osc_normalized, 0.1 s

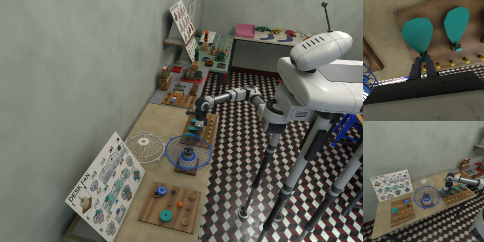R 594 -189 68, -2 0 -100, -20 -98 0, 13. Base. Camera 732 970 1044, -1 -79 -61, -100 -2 5

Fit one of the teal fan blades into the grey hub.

[0.012, 0.036, 0.103, -0.002, -0.001, -0.098, 1.00, 0.000, 0.000, 0.000]
